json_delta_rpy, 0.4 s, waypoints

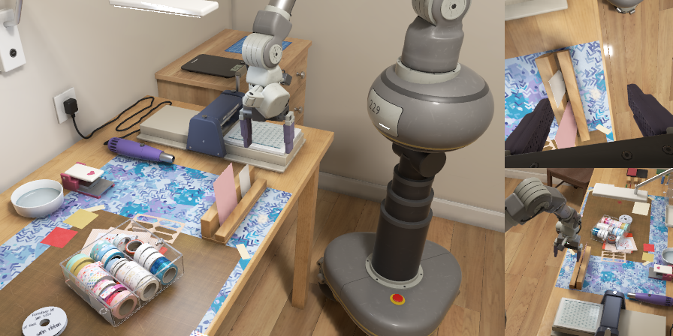R 526 78 167, -6 6 -100, -71 70 8, 94. Camera 939 1021 757, -31 -78 -54, -93 37 0

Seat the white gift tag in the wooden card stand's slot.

{"arm": {"position": {"x": -28.1, "y": 18.1, "z": 22.7}, "rotation": {"roll": 0.2, "pitch": 0.4, "yaw": 0.1}}}
